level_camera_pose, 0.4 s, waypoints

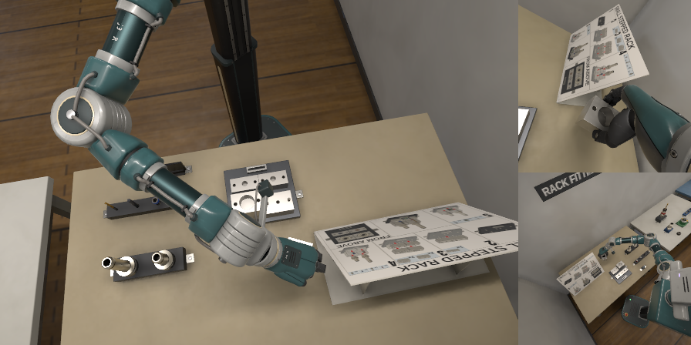R 46 694 75, 0 100 0, 96 0 -26, 50, tips 15 15 125, 23 80 125, 6 80 125, -10 43 56, -22 42 51. Base. Camera 869, -5 93 37, 100 5 0
R511674269500600500596500474050t500500500i500500500m500500500r500500500l500500500 B500500500

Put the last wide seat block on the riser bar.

R519653278500600501580501440035t504539488i499480497m499480494
